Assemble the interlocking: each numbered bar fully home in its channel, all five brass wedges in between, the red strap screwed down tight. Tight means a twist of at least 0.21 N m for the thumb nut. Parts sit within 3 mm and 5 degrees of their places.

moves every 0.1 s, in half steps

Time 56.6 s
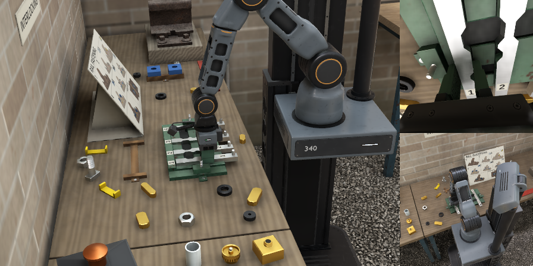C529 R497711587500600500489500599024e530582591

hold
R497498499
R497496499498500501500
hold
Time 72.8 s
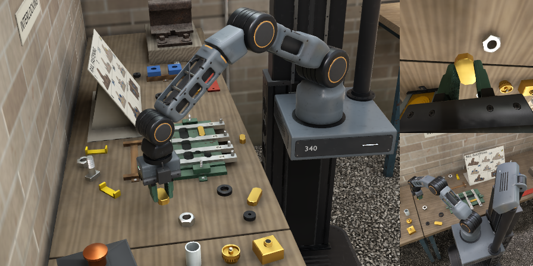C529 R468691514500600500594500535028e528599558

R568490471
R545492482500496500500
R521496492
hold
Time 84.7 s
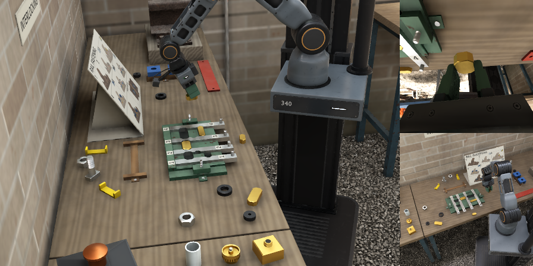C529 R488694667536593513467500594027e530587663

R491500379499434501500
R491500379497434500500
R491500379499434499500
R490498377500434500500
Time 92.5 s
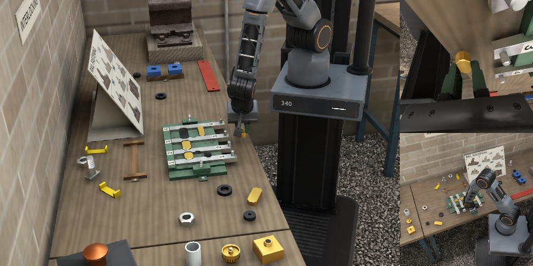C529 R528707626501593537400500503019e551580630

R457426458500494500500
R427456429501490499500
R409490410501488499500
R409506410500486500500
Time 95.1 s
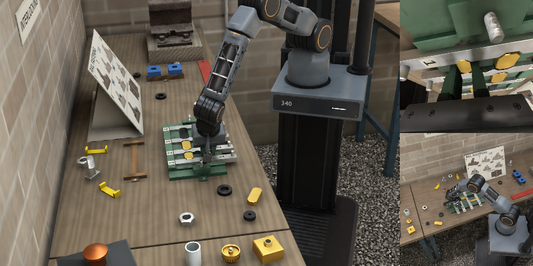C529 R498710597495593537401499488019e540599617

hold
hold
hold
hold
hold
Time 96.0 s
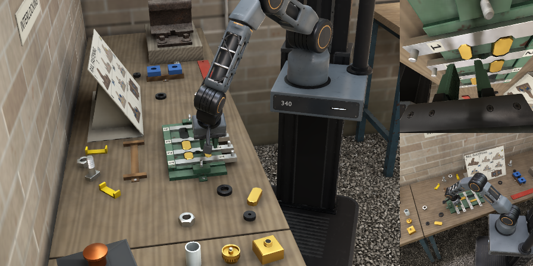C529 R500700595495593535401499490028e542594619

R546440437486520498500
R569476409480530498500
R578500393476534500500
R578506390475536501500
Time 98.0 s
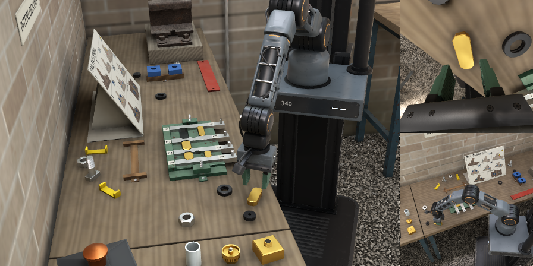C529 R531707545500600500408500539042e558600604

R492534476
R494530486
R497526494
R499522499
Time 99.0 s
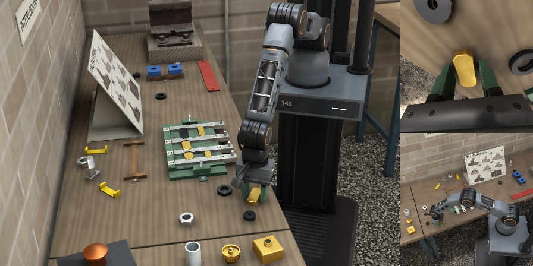C529 R530714542500600500408500539042e557608600

hold
R500500500500500500460
hold
hold
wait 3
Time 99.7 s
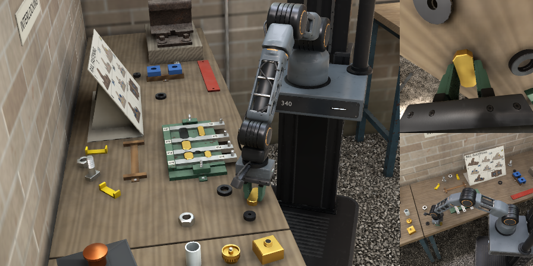C529 R530714542500600500408500539028e557608600

R500480500
R500456500
R497422503500502500500
R494402513500510500500
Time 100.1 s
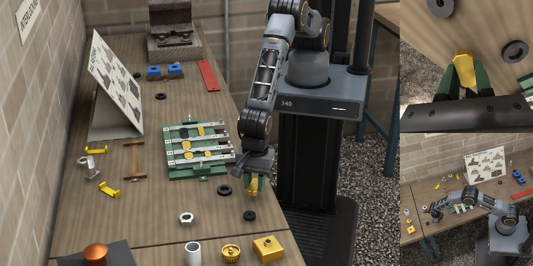C529 R530703543500600500408500540028e558602602

R474414544500538500500
R454444577500568500500
R443474599500584500500
R443490602500588500500
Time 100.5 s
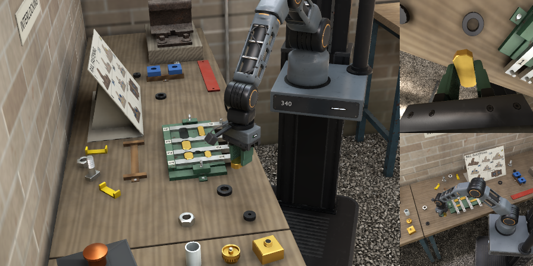C529 R520693559500600500437500578028e556590613

R440498605500592500500
R439500606500592500500
R439500604500590500500
R441498603500592500500
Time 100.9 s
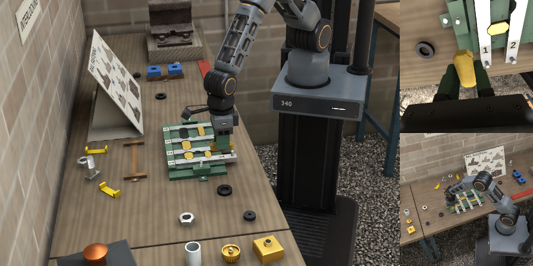C529 R508693580500600499499501600028e550584624

R441498603500592500500
R441498603503590500500
R439500604503590500500
R439502604501590501500
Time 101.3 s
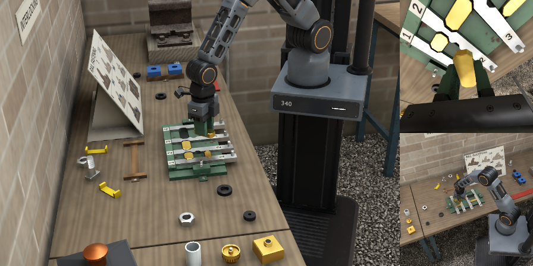C529 R495693602500600500560500580028e544582634

R440508602500590500500
R441514601500590500500
R446522589501578501500
R456526576501566501500
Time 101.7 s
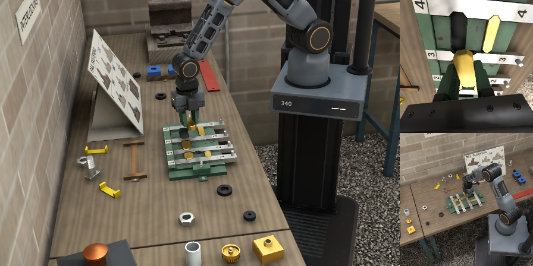C529 R483697622500600500595500531028e537584643

R470522554501548501500
R480516534501530501500
R491508516500514500500
hold
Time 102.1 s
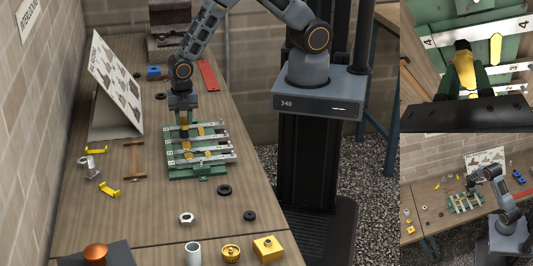C529 R480700628500600500599500512028e533586647

hold
hold
hold
R497512500
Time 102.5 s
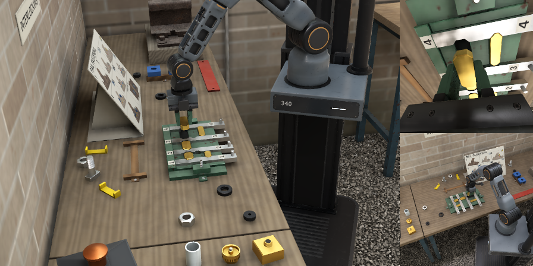C529 R480700628500600500599500512028e533586647

R496526499
R496534499
R497530500
R500526500
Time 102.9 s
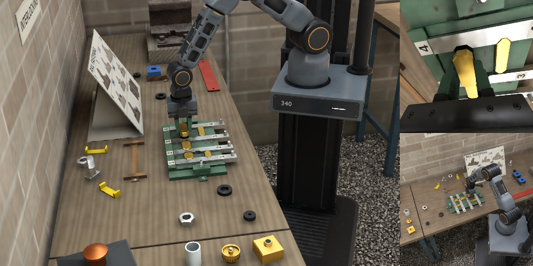C529 R479707628500600500599500512028e529590646

R500524500
R499522499
R500518500
R500510500
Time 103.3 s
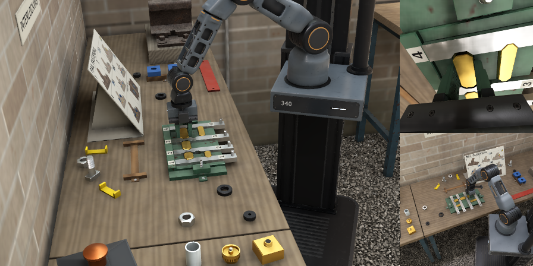C529 R479711628500600500599500512028e527593645

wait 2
R500502500500500500510
R500502500500500500508
hold
R500502500
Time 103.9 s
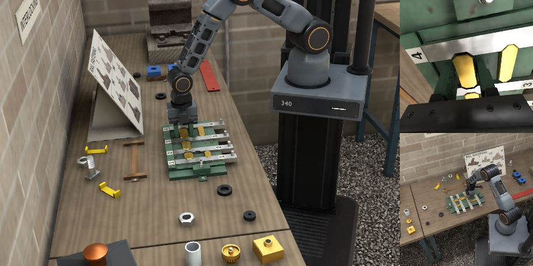C529 R479711628501600500599499512037e527594645

hold
hold
hold
hold
R500482500
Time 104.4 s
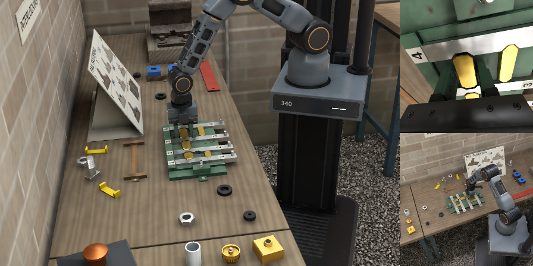C529 R479711628500600500599500512036e527594645

R500460503
R505432515
R512420535500502500540
R523438570500502500540
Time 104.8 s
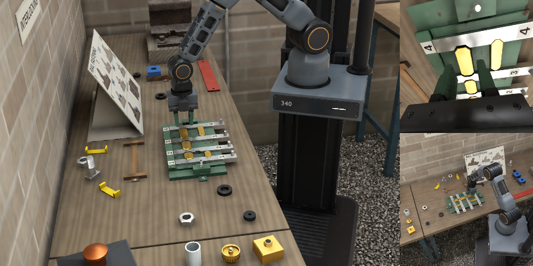C529 R480699631500600500599500512036e533585648

R533470603500500500540
R540494623500500500540
R542500624501500499540
R543502625501500499532
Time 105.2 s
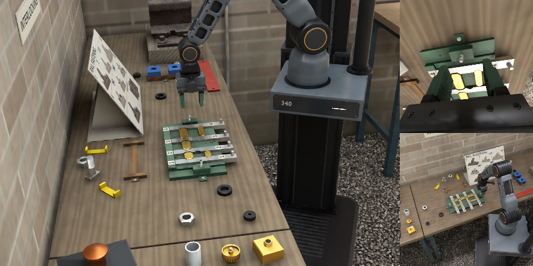C529 R487695655500600499599500511057e539578660

R542500624
R540500625
R540500625
R540502625
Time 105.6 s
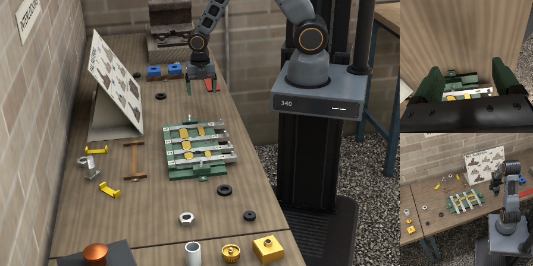C529 R495695678500600499599500511080e543576673

R542504624
R540510623
R540518620
R534524606
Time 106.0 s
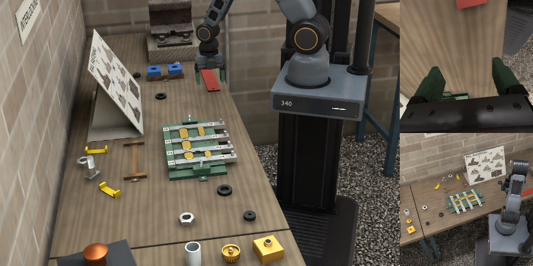C529 R503697703500600499599500511080e546576685

R527528586
R519524563
R512518540
R505510518501502501500
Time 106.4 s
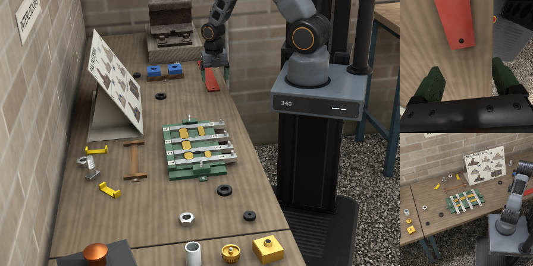C529 R508702720500600500599500511080e546580694

hold
R500500500
hold
R499500504500500500484
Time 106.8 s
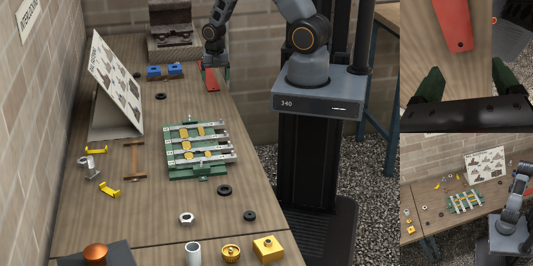C529 R509702721500600500599500510080e546580695

R498500517
R495502536
R492502563
R487504586
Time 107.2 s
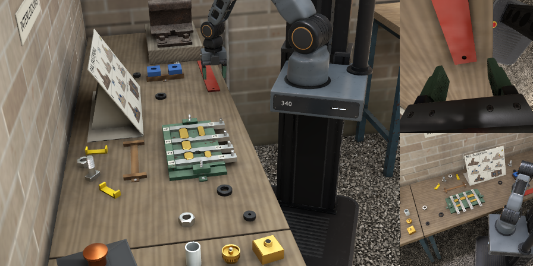C529 R507702730499600500599501510064e546583698

R484504607501498499500
R483504614
R483504620
R484510613
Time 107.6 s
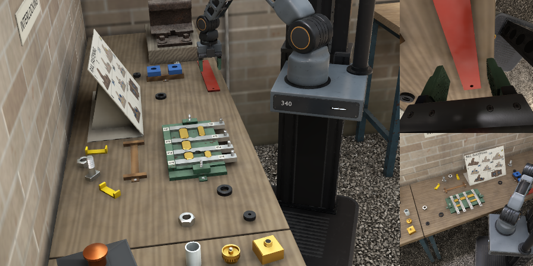C529 R504704754500600500599500511064e545592709

R487526588
R493542556500498500500
R496546526
R498540509
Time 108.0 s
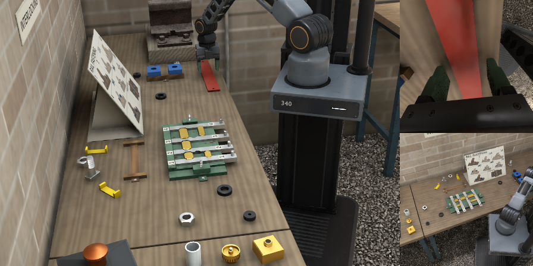C529 R502712765500600500599500512064e543603718

R499532499
R500526497501500501460
R500516500501500501460
R500504500500500500460
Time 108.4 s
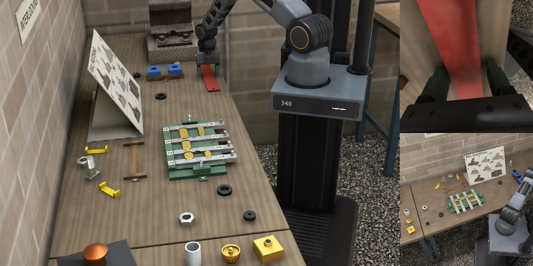C529 R502716765500600500599500512064e542607719

hold
hold
R500500500
R500500500500500500460
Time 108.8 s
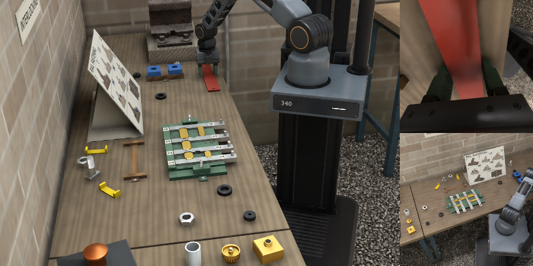C529 R502716765500600500599500512050e541607719

R501500499500500500460
R503500500500500500490
R503500500500500500490
R503500500500500500490
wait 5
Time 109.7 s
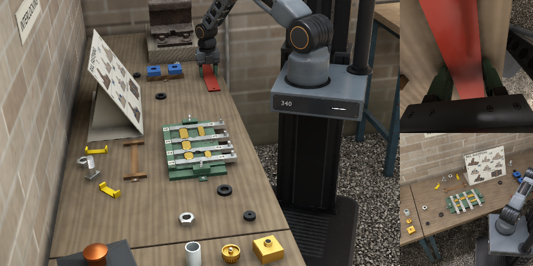C529 R502716765500600500599500512050e542606719

R500482500
R500458500
R499420499
R497390489500504500500
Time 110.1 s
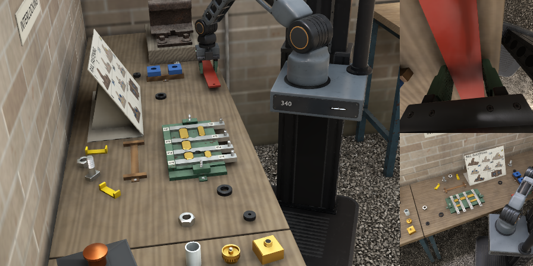C529 R502711764500600500599500512050e543602717

R489394455500516500500
R480418420501528501500
R480450403500532500500
R481468413500528500500
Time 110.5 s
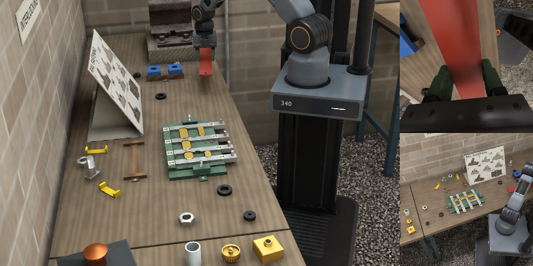C529 R499693751500600500600500495050e546588706

R487482434500520500500
R491488457500514500500
R495492479
hold
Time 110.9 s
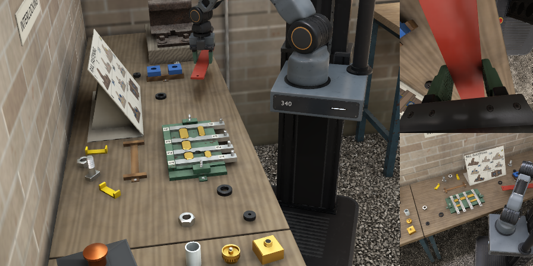C529 R497691741500600500599500484050e545584700

hold
R500492500
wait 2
B502500503
B508500513
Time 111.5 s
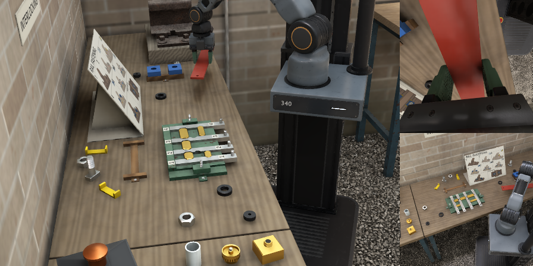C529 R497691740500600500599500484050e545584700

B517500528
R498494496 B526501544
B534502557
R499494496 B540502566
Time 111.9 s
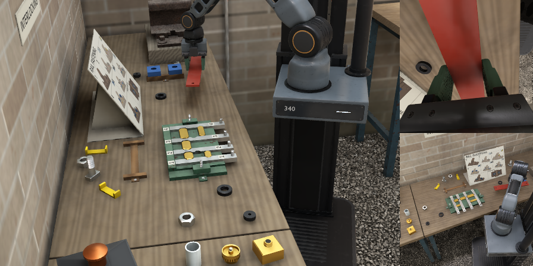C529 R489691724500600500600500493050e540584685

B545503570
B548503575
R500492497 B548504578
B547503575
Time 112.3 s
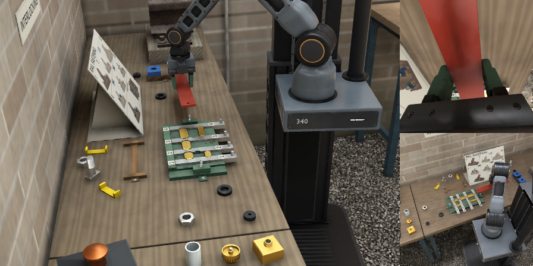C529 R477691683500600500599500514050e535584655

B544503569
B539502560
B531502550
B524501538
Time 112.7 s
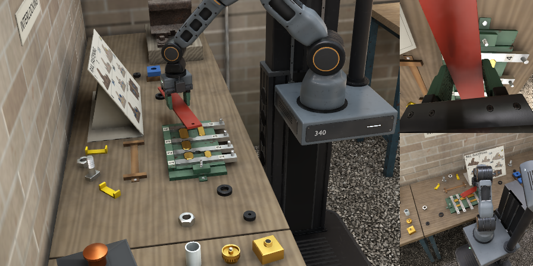C529 R475691640500600500594500534050e537584629

R501494502 B515501523
R501494504
R502494506
hold
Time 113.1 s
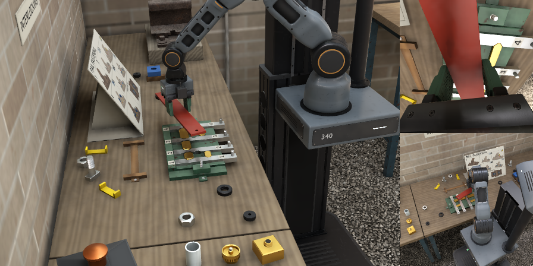C529 R475691632500600500592500538050e538584623

hold
hold
hold
R501492498
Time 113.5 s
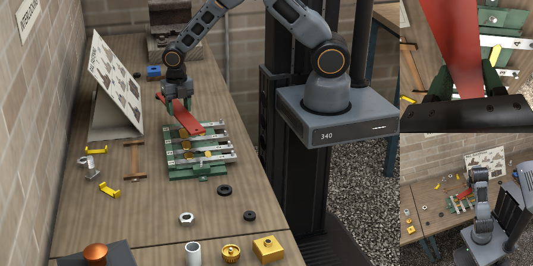C529 R475691633500600500593500538050e538584623

R510488485500506500500
R520484467500512500500
R535490440500520500500
R544502421500526500500
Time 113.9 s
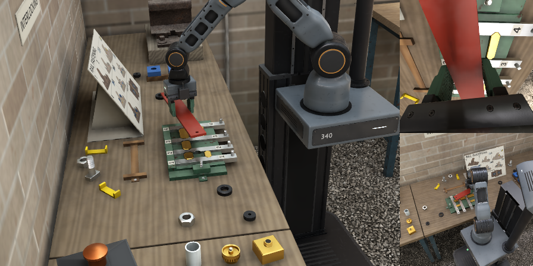C529 R479690626500600500596500529050e540581620

R543526425500524500500
R533544442498518501500
R524544462498514499500
R514526475498510499500
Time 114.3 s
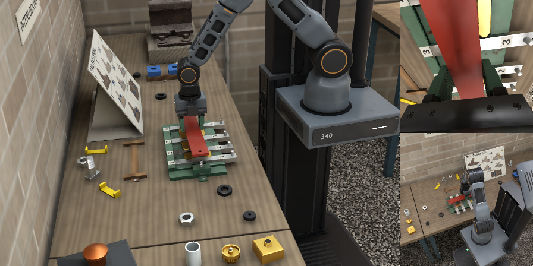C529 R486699613500600500599500514050e539582614

R507508488500504500500
hold
hold
R501494502
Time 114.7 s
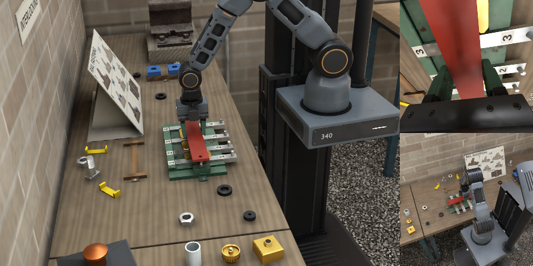C529 R487700611500600500599500513050e539583613

hold
hold
R504500507500502500500
R506508515500504500500
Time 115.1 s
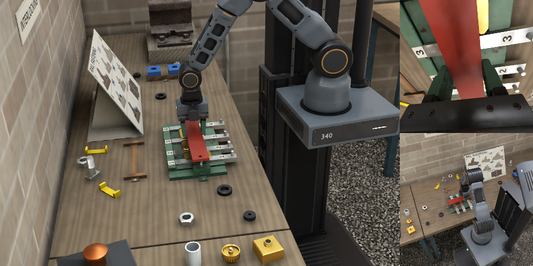C529 R487701612500600500599500512050e538583614

R506514513
R501512504
R500504500
hold
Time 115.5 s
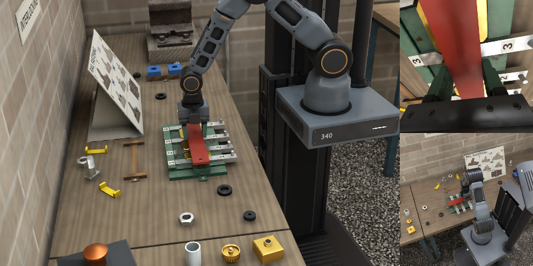C529 R488704613500600500599500511050e536585614

hold
hold
R500504500
R500512500
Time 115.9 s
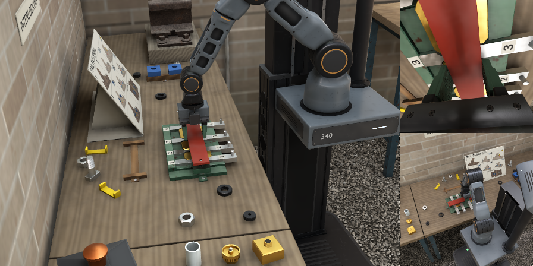C529 R488705614500600500599500511050e536585615

R502516499
R500512500
hold
R501498502
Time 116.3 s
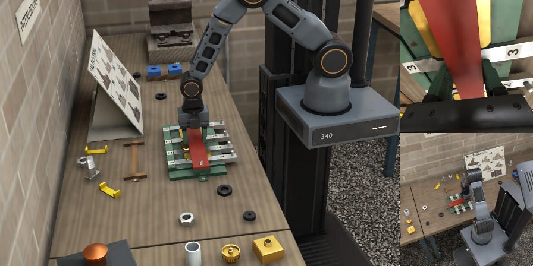C529 R488709614500600500599500511050e534587615

hold
R502494499
R502500499500500500510
hold
hold
